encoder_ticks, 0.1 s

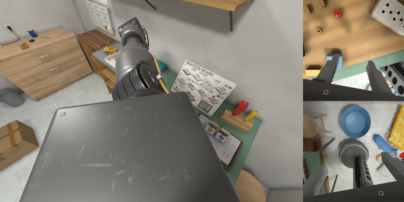R joints 167 61 -135 140 -83 40 -162, 309 -400 545, 0 0 -100, -64 -76 0, 110. L joints 41 91 -107 115 -27 -21 -77, 166 548 112, 0 0 -100, 5 -100 0, 56. Torso joints 933. Base. Head 80 52. Camera 63 74 822, 11 60 -79, 98 -17 0
3944,2737,510,3641,1099,2504,200,110,2518,3087,834,3353,1744,1805,1168,56,933,0,0,2048,2957,2642

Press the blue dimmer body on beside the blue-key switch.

3942,2734,510,3639,1101,2503,201,110,2459,3109,780,3292,1872,1865,1193,56,933,0,0,2048,2957,2642
